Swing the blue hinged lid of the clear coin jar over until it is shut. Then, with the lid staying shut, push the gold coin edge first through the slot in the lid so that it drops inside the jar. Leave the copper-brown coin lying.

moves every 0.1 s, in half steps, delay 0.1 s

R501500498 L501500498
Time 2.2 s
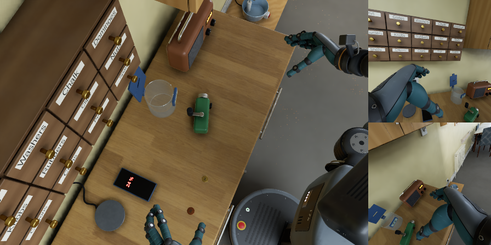C572 R561706361422563499509513599096t515488623i521606624m504606625r487607622l472604602e656703330 L485694252496561579586542472096t515512623i521394624m504394625r487393622l472396602e502738186

R500498500
R495496504504496501500
R484492508509492502500
R471486516514488501500
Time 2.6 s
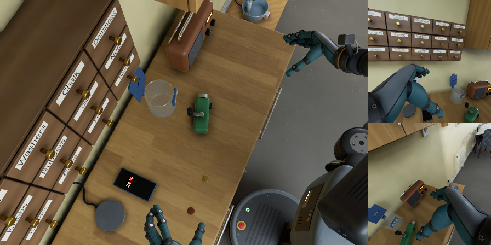C572 R560706362422563498507511599096t515488623i521606624m504606625r487607622l472604602e656703330 L485694252496561579586542472096t515512623i521394624m504394625r487393622l472396602e502739186

R458484524519484501500
R447484528523480502500
R435482531529476501500
R425486531534474501500
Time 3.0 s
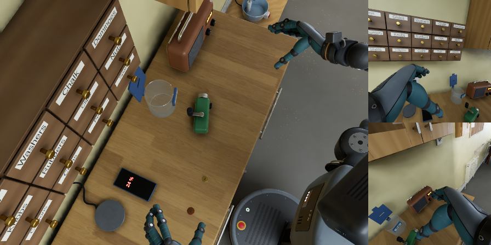C572 R549702368422563497493496600096t515488623i521606624m504606625r487607622l472604602e650703338 L485694252496561579586542472096t515512623i521394624m504394625r487393622l472396602e502739186

R415492531537472500500
R405500527540472500500
R399510520544470500500
R396520513546470499500
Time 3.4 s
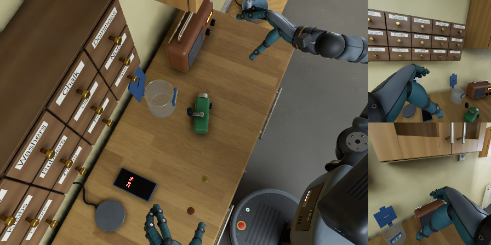C572 R528702375423564498471468590096t515488623i521606624m504606625r487607622l472604602e637704350 L485694252496561579586542472096t515512623i521394624m504394625r487393622l472396602e502738186

R395532504547470497500 L504498495
R394542492547470497500
R398550480547472497500
R405558470546472499500 L502500497
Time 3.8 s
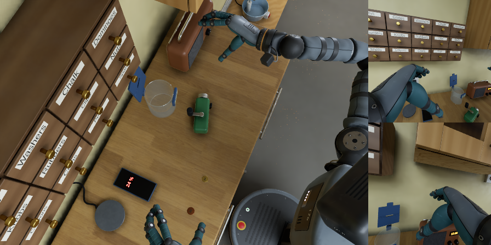C572 R505710376425566503451441565096t515488623i521606624m504606625r487607622l472604602e620712360 L485694252496562579586542472096t515512623i521394624m504394625r487393622l472396602e502738186

R414560461544472498500
R425560457541474498500
R436558453536478499500
R447552454530480500500
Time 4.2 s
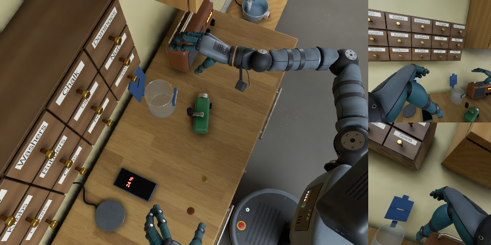C572 R486724368425566509440427532096t515488623i521606624m504606625r487607622l472604602e604722363 L485694252496562579586542472096t515512623i521394624m504394625r487393622l472396602e502738186

R461542459526482499500
R472534467518488499500
R484520478510492500500
R494510488504496501500
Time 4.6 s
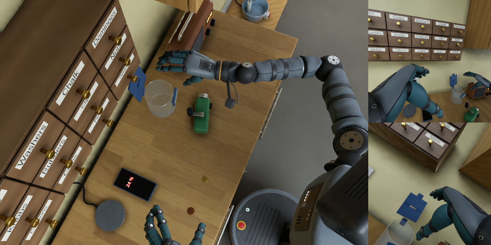C572 R477733360425565512436424512096t515488623i521606624m504606625r487607622l472604602e596729362 L485694252496561579586542472096t515512623i521394624m504394625r487393622l472396602e502738186

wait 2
R503498500500500500500
hold
Rt504502501i500502499
Rt531521502i501510496m500507499r500502499
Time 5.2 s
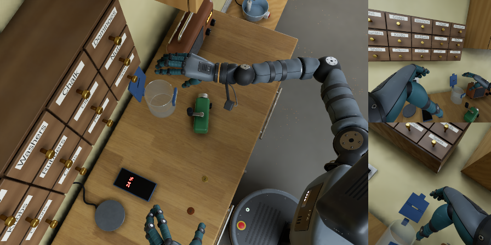C572 R477734360424564512436423510096t515488623i521606624m504606625r487607622l472604602e595730361 L485694252496561579586542472096t515512623i521394624m504394625r487393622l472396602e502738186

Rt555551491i503526485m500518496r499512496l498503498
Rt554578471i505533477m500531489r497520491l494509493
Rt519588454i505527478m500536480r496532480l490515487
Rt489567461i503517483m501523485l490517483
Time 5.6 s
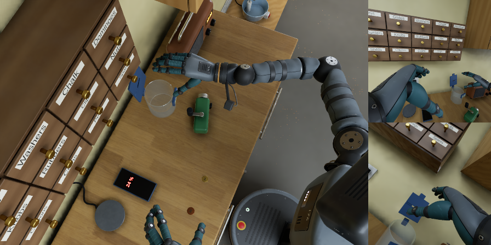C572 R477734360424564512436424510077t571535615i524628612m504626621r486619617l470606601e595730361 L485694252496561579586542472096t515512623i521394624m504394625r487393622l472396602e502738186

Ri501507492m501512490r498514488l494511488
Rt487512495i500500499m500505495r499501499l498503496
Rt494503499i499485510m500495504r500496504l499502497
Rt500499501i498463512m500471515r501480512l501494504
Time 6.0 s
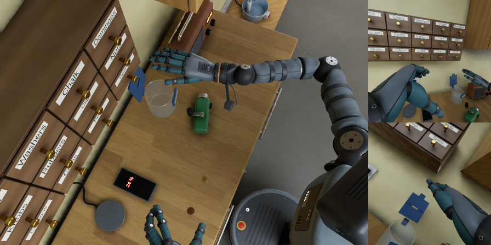C572 R477734360424564512436423510030t562600576i526640602m505650604r483642601l461619590e595730361 L485694252496561579586542472096t515512623i521394624m504394625r487393622l472396602e502738186

Rt503496503i497452505m500450512r503458512l503476509
Rt505496502i498459493m500448499r503449503l506459504
Rt504497501m500465493r502461494l505461495
hold
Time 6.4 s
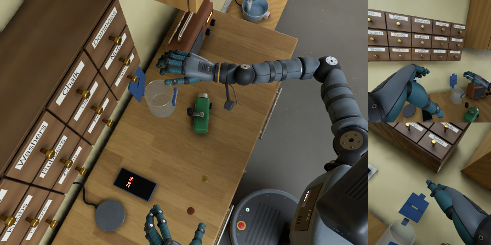C572 R477734360424564512436424510000t563598578i523589610m504601617r486599615l465592601e595730361 L485694252496561579586542472096t515512623i521394624m504394625r487393622l472396602e502738186

Rt501499501i500498498m500494498r500493496
Ri500499499r500497497l501496497
R498498499l501497498
R487496501
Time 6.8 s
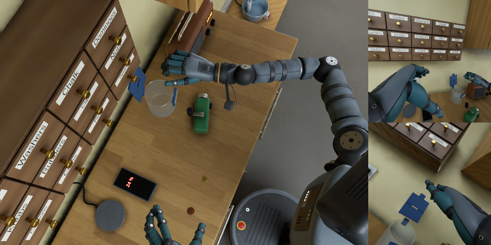C572 R477734360424564512436424510000t565596579i523581605m505584611r486579607l468571592e595730361 L485694252496561579586542472096t515512623i521394624m504394625r487393622l472396602e502738186

R469494502
R448492504
R431490506501500498500
R420490508
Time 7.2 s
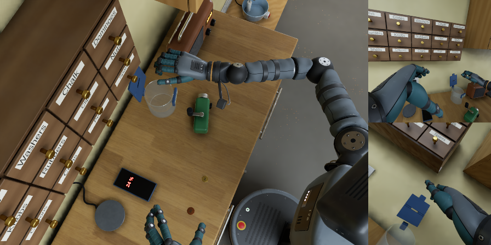C572 R469733361424565511436424510000t565596579i523581605m505584611r486578605l468569591e587730361 L485694252496561579586542472096t515512623i521394624m504394625r487393622l472396602e502738186

R416492510500500497500
R420500508
R432508507501500498500
R451520506500500497500
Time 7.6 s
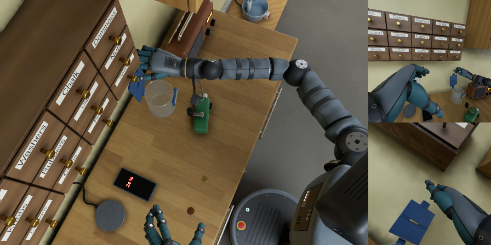C572 R451732363426566511434425510000t565596579i523581605m505584611r486578605l468569591e569725356 L485694252496561579586542472096t515512623i521394624m504394625r487393622l472396602e502738186

R472524504500500497500
R493526502500502497500
R514522498498502496500
R535516493498500496500
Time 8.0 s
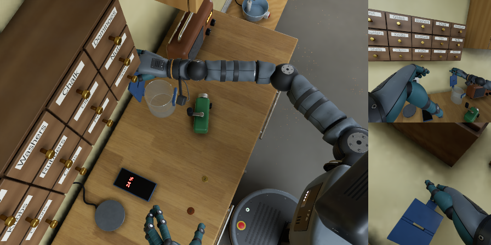C572 R443737364428568511432427510000t565596579i523581605m505584611r486578605l468569591e561722352 L485694251496561579586542472096t515512623i521394624m504394625r487393622l472396602e502738186

R553508492500500497500e545512523
R566506491
R570506489500500497500
R571512488
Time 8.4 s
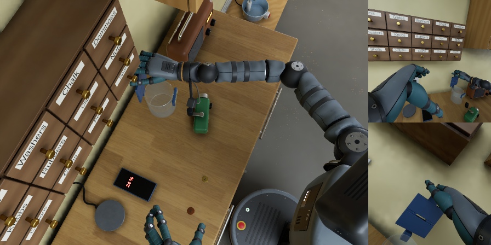C572 R453739363429570511431429511000t565596579i523581605m505584611r486578605l468569591e571726357 L485694251496561579586542472096t515512623i521394624m504394625r487393622l472396602e502738186

R566522489501500496500i500499500
R560532490
R553542492498498496500
R543554492498498496500
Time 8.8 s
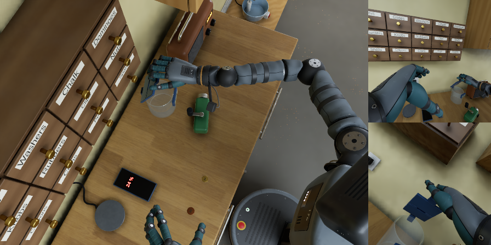C572 R467744360431572511429430511000t565596579i523581605m505584611r486578605l468569591e584730360 L485694252496561579586542472096t515512623i521394624m504394625r487393622l472396602e502738186

R532558494500500497500
R525558496500500497500
R518550496500500497500
R512542497
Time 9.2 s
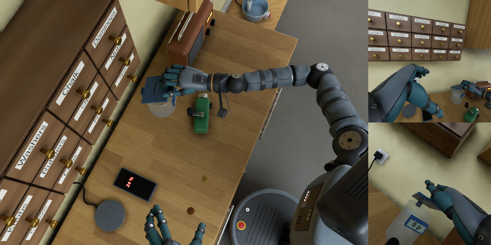C572 R475757359433573510427432511000t565596579i523580605m505584611r486578605l468569591e592737359 L485694252496561579586542472096t515512623i521394624m504394625r487393622l472396602e502738186

R507532498
R504522498
R504512498
R504508498
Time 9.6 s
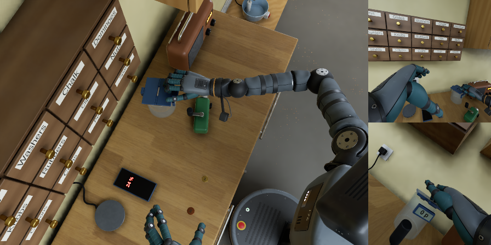C572 R476764359433574510427433511000t565596579i523580605m505584611r486579605l468569591e593741357 L485694252496561579586542472096t515512623i521394624m504394625r487393622l472396602e502738186

R503506500
R503506500
R503504500
R501504498
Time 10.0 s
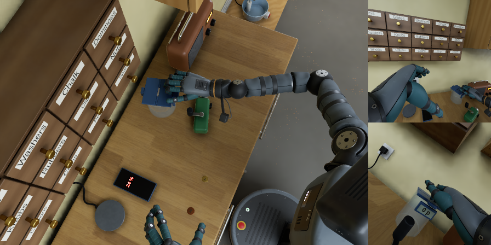C572 R476766359434574510427433511000t565596579i523580605m505584611r486579605l468569591e593742357 L485694252496561579586542472096t515512623i521394624m504394625r487393622l472396602e502738186

R502504497
hold
hold
hold
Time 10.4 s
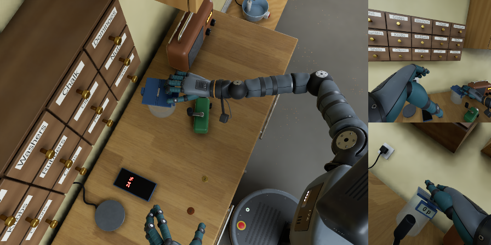C572 R477766359433574511427432511000t565596579i523580605m504585611r486579605l468569591e593743356 L485694252496561579586542472096t515512623i521394624m504394625r487393622l472396602e502738186

R504496498500500497500
R504486498498498496500m501498501
R507470500500494493500
R513458502501490488500m500499500
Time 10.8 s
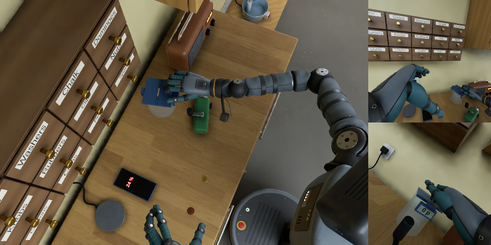C572 R477765359435576509425434511000t565596579i523580605m505584611r486579605l468569591e593741357 L485694252496561579586542472096t515512623i521394624m504394625r487393622l472396602e502738186

R516458505499488487500m500501500
R516464505498488486500
R516468505499488484500m500501500
R515472503501486486500e497432508
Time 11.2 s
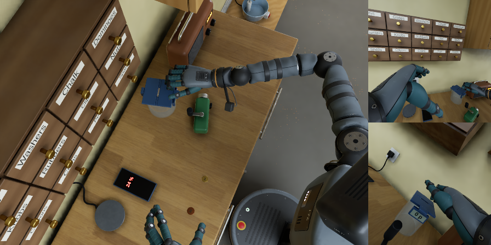C572 R480757360443582504418443503000t565596579i523580605m505584611r486578605l468569591e594724363 L485694252496561579586542472096t515512623i521394624m504394625r487393622l472396602e502738186

R514476505500488490500e493446502 Le500502500
R511478506500490490500e493456500 Le501500498
R511476506500490490500e494472498
R511476498500488490500
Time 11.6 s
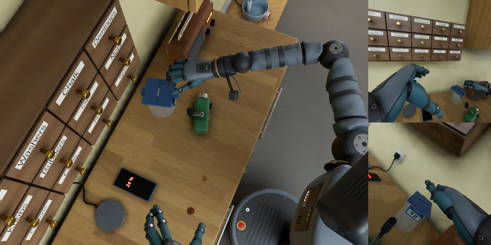C572 R483752362450586499414450496000t565596579i523580605m505584611r486578605l468569591e593711364 L485694252496561579586542472096t515512623i521394624m504394625r487393622l472396602e502738186

R514472501501486486500
R516466505501482481500
R515466503499482484500
R512476501500488490500
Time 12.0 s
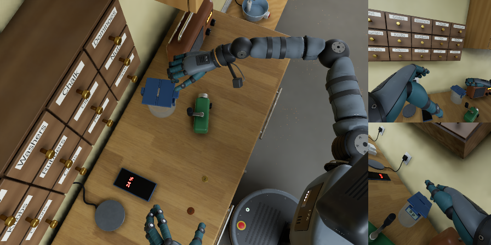C572 R486746363459591495410459487000t565596579i523580605m505584611r486578605l468569591e593710364 L485694252496561579586542472096t515512623i521394624m504394625r487393622l472396602e502738185

R507488498501494496500
hold
hold
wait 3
R504498498
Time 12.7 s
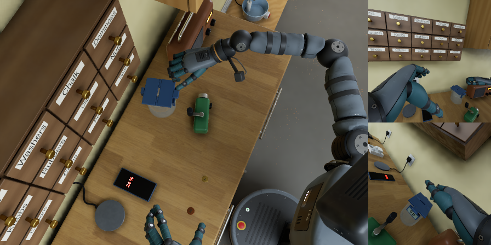C572 R487743363464593493409463482000t565596579i523580605m505584611r486578605l468569591e592709363 L485694252496561579586542472096t515512623i521394624m504394625r487393622l472396602e502738185

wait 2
R502498497
Rt503495503i499502504m500498499
Rt512474517i498508513m499490495r501493498l500498500
Rt503443535i495517518m500471485r501478491l502489496
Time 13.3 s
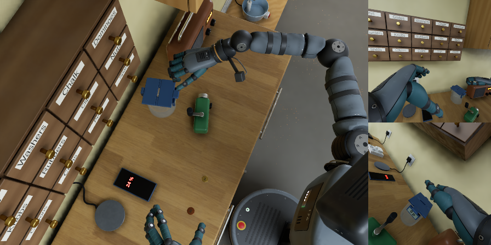C572 R487743363464593493409463482000t565595580i523581606m505584611r486578605l468569591e592709363 L485694252496561579586542472096t515512623i521394624m504394625r487393622l472396602e502738185

Rt472418541i493521513m501466473r502467475l506477486
Rt442418526i494512506m501474473r503471467l508475475
Ri497506500r502484473l510484475
Rt471473498m501497492r501495486l506494484
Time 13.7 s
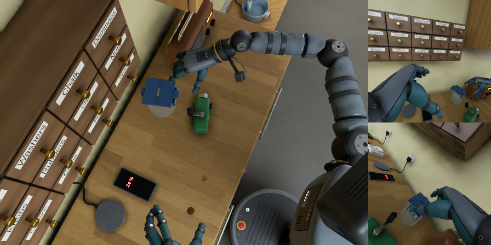C572 R487743363464593493409463482047t546514625i516604624m505549585r489545581l473545577e592709363 L485694252496561579586542472096t515512623i521394624m504394625r487393622l472396602e502738185

Rt490491497m501498494r500499494l502498493
Rt496497499i500503499l501500497
Rl501500499
hold
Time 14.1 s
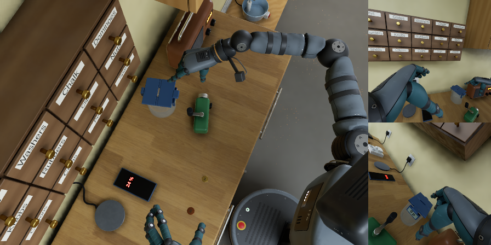C572 R487743363464593493409463482070t516488623i515602625m506544575r490540567l478539560e592709363 L485694252496561579586542472096t515512623i521394624m504394625r487393622l472396602e502738185

hold
R504500488501496498500t500505501i500495501
R507502478502492497500t500511501i500490501
R508506462504488495500t500512501i500488501
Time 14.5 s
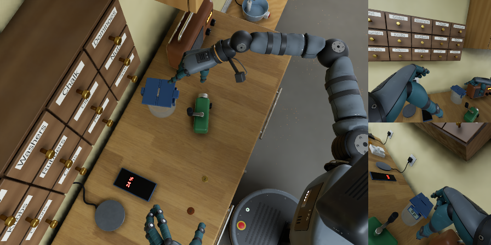C572 R488743361465593492409464480066t515491624i515600626m507544574r490540566l479539560e592709363 L485694252496561579586542472096t515512623i521394624m504394625r487393622l472396602e502738185

R510508443503482492500t500511499i500492499
R513512425506476489500t500510494i500492491
R516514410508472489500t500512486i500490485
R518518401509468487500t501511484i501490484e474488495
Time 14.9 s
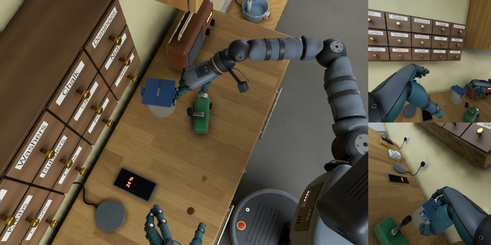C572 R490746348472596491411471465042t515507621i515585621m507544574r490540566l479539560e591709363 L485694252496561579586542472096t515512623i521394624m504394625r487393622l472396602e502738185

R518518399511466486500t501509488i501490490
R518518399509468487500i501495496
R518522401508468486500t500503498
R518528409507470488500t500504500i500499500
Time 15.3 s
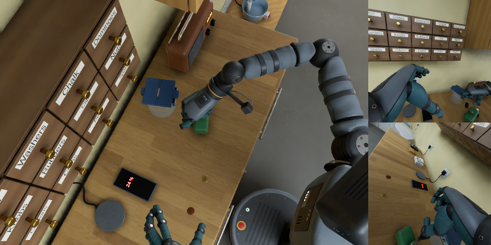C572 R494750326484598493420483442026t516518607i516574608m507544574r490540566l479539560e584706362 L485694252496561579586542472096t515512623i521394624m504394625r487393622l472396602e502738185

R515534416506474489500t500506499i501494498m500500499r500500499l500500499e453494486
R515542426506478492500t500501500i500498500m499500500r501500500e456498485
R513548435505482494500t500502499i500496499
R513556442503484492500t501510497i502490496m500500498r500500498l501500498
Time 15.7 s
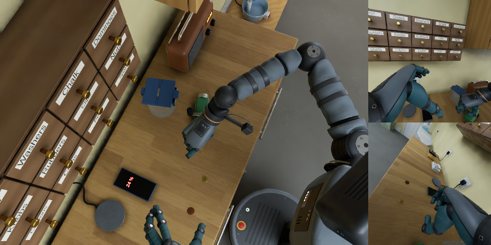C572 R497759308493600496432492427021t516522606i517571607m506544574r490540566l478539559e575705359 L485694251496561579586542472096t515512623i521394624m504394625r487393622l472396602e502738185

R511558448504486495500t501500500i500500501m500500501r499500500l501500500
R511558451504488495500t500498501i499504502m500500501l500500501
R512556454504490495500r500500501
R508548462502490497500
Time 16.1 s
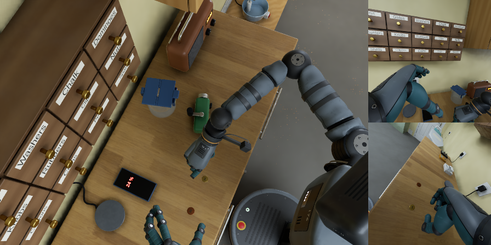C572 R499772296499600499440498420018t517524606i517570608m506544574r490540566l479539559e566709356 L485694251496561579586542472096t515512623i521394624m504394625r487393622l472396602e502738185

R510538470501492498500
R507524480500496500500e481506489
R506514489500498500500
R504506495500498500500
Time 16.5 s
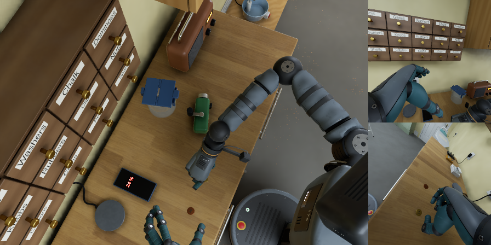C572 R500780290500600500444500417020t517523606i517571608m506544574r490540566l478539560e561712353 L485694251496561579586542472096t515512623i521394624m504394625r487393622l472396602e502738185

hold
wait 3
R503500500
hold
R503504500
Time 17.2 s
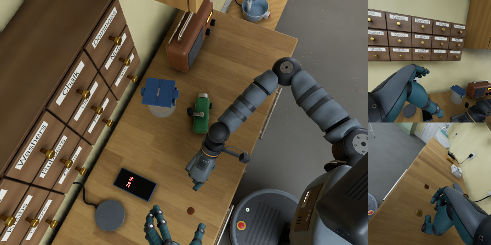C572 R500780290500600500445500417020t517523606i517571608m506544574r490540566l478539560e560713352 L485694251496561579586542472096t515512623i521394624m504394625r487393622l472396602e503738185

R502510501
R502520501
R503528500
R503534500
